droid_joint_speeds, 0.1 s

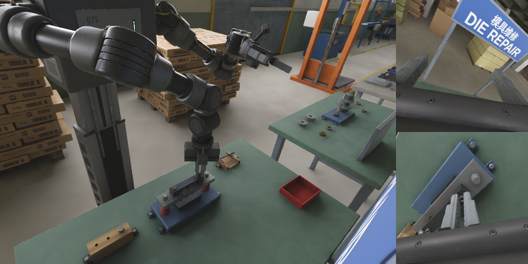R joints 91 -12 -124 75 -56 9 -135, 495 41 131, 0 0 -100, 71 71 0, 8. L joints 29 47 -5 134 -46 -38 -77, 576 272 486, 92 -39 -7, -35 -87 34, 110. Torso joints 885. Base. Camera 828 -402 670, -52 65 -55, 75 66 6

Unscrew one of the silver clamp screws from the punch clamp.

[0.21, -0.15, -0.43, 0.09, 0.45, 0.24, -1.74, 1.00, 0.01, 0.00, -0.01, 0.00, -0.01, 0.00, 0.01, 0.00, -0.002, 0.000, 0.000, 0.00]
